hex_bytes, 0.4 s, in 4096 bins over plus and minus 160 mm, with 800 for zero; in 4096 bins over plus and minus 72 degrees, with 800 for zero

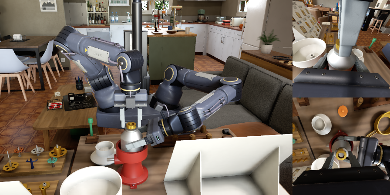R -52 392 762, 0 100 0, 100 0 4, 46. L -53 457 762, -91 40 6, 7 0 100, 79. Base. Camera 614, 0 36 93, 100 0 0

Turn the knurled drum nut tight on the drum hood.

7FE7F77F88058037EDF318008008008008008005F0800800800
